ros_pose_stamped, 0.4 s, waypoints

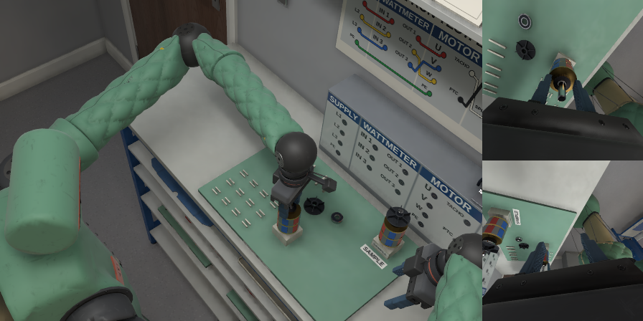R 618 -424 211, -27 37 -89, -81 -59 0, 68. L 580 -111 140, 0 1 -100, -93 -38 -1, 42. Camera 94 -678 1246, 33 53 -78, 85 -53 0
right_pose: {position: {x: 0.6180, y: -0.4237, z: 0.2107}, orientation: {x: -0.866, y: 0.442, z: 0.209, w: 0.105}}
right_gripper: {position: 0.0682}
left_pose: {position: {x: 0.5804, y: -0.1113, z: 0.1400}, orientation: {x: -0.830, y: 0.558, z: 0.000, w: 0.004}}
left_gripper: {position: 0.0422}

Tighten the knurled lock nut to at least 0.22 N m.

right_pose: {position: {x: 0.6182, y: -0.4236, z: 0.2108}, orientation: {x: -0.866, y: 0.442, z: 0.209, w: 0.105}}
left_pose: {position: {x: 0.5808, y: -0.1117, z: 0.1395}, orientation: {x: -0.931, y: 0.366, z: 0.002, w: 0.004}}
